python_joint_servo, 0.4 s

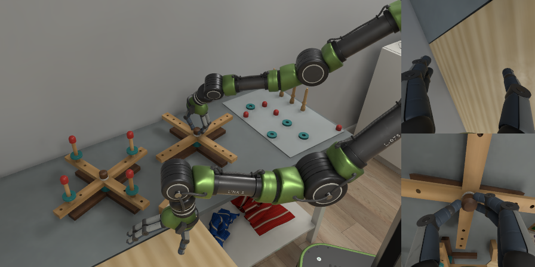R joints -8 42 36 -23 -42 -145, 757 -153 99, 2 -1 -100, -97 26 -2, 21, tips 0 -19 144, 12 18 145, -12 20 146. L joints 23 34 69 0 -110 0, 673 472 196, 49 20 -85, -78 -33 -53, 126, tips 0 75 145, 12 -74 147, -12 -74 147. Torso joints 719. Base. Camera 398 1017 1033, 22 -76 -62, -96 -29 1
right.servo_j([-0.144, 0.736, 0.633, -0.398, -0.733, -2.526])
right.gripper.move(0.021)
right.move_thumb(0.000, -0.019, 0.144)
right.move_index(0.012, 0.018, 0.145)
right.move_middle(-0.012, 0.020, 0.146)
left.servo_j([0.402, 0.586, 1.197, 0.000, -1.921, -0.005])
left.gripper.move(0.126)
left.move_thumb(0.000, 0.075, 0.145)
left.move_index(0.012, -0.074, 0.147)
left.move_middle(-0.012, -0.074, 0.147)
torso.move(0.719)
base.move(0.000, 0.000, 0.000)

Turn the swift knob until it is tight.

right.servo_j([-0.139, 0.615, 0.853, -0.358, -0.821, -2.584])
right.gripper.move(0.005)
right.move_thumb(0.000, 0.001, 0.135)
right.move_index(0.012, 0.002, 0.139)
right.move_middle(-0.012, 0.001, 0.139)
left.servo_j([0.403, 0.584, 1.202, 0.000, -1.923, -0.006])
